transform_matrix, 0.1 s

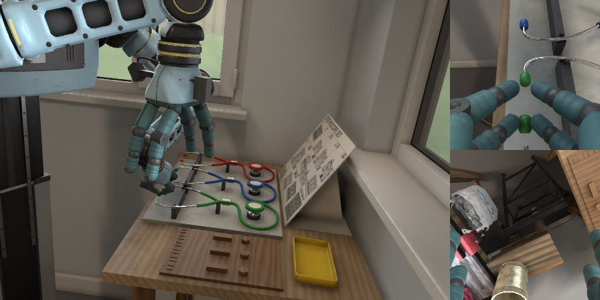R 535 -69 334, 0 0 -100, 0 100 0, 112, tips 19 -66 131, 19 66 131, -19 66 131, -19 -66 131. L 201 287 69, -32 61 -72, 90 44 -2, 9, tips 18 13 131, 19 -13 131, -19 -13 131, -19 13 131. Base. Camera 868 -474 522, -49 81 -31, 83 54 9
right matrix: -1.000 0.000 -0.001 0.535 0.000 1.000 -0.002 -0.069 0.001 -0.002 -1.000 0.334; gripper: 0.112; thumb: 0.019 -0.066 0.131; index: 0.019 0.066 0.131; middle: -0.019 0.066 0.131; ring: -0.019 -0.066 0.131
left matrix: -0.305 0.895 -0.324 0.201 0.652 0.444 0.614 0.287 0.694 -0.024 -0.719 0.069; gripper: 0.009; thumb: 0.018 0.013 0.131; index: 0.019 -0.013 0.131; middle: -0.019 -0.013 0.131; ring: -0.019 0.013 0.131
base: 0.000 0.000 0.000

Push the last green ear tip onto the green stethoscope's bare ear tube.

left matrix: -0.323 0.887 -0.331 0.202 0.625 0.463 0.629 0.283 0.711 -0.003 -0.703 0.064; middle: -0.019 -0.011 0.130; ring: -0.019 0.011 0.131
